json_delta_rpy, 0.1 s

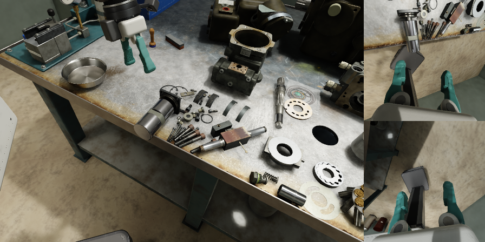R 398 -264 328, 0 0 -100, 0 -100 0, 72. L 357 303 243, 17 -29 -94, 40 -86 33, 72. Camera 324 -104 530, 21 61 -76, 96 -27 5

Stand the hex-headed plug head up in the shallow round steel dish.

{"left": {"position": {"x": 26.6, "y": -20.6, "z": -7.8}, "rotation": {"roll": -6.0, "pitch": 0.7, "yaw": 7.4}}}
